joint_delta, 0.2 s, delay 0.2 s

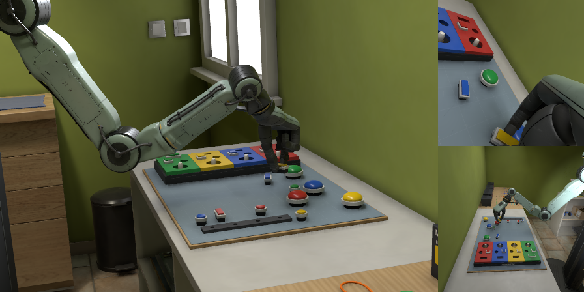R joints 0 26 96 28 -94 -44, 677 104 104, 7 -2 -100, 61 79 3, 7, tips 19 37 149, 21 72 150, 9 54 76, -13 50 68. Torso joints 611. Base. Camera 678 -1611 572, -9 97 -24, 100 8 -5

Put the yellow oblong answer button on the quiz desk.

R427471549543449419493t501513497i502488496m500500500r499501499 B500500500
